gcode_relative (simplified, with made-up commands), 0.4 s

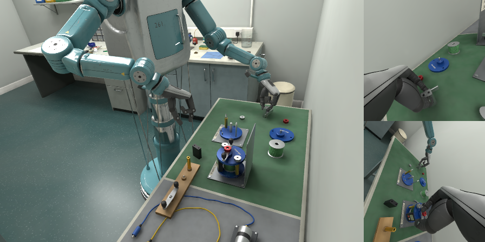R 459 -303 210, 31 -14 -94, 42 91 0, 12, tips 15 28 124, 15 65 126, 7 44 74. L 555 181 48, -2 -34 -94, -100 7 0, 4, tips 15 -31 124, 16 -57 125, 6 -44 66. Base. Camera 944 -827 656, -58 61 -53, 76 65 -9

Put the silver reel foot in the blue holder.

T2 G91 G1 X-1.0 Y0.6 Z21.8 A-0.2 B0.2 C-6.8 S0.0
T2 M100 (thumb) 0.5 -1.0 0.3
T2 M100 (middle) 0.0 -0.1 -1.4
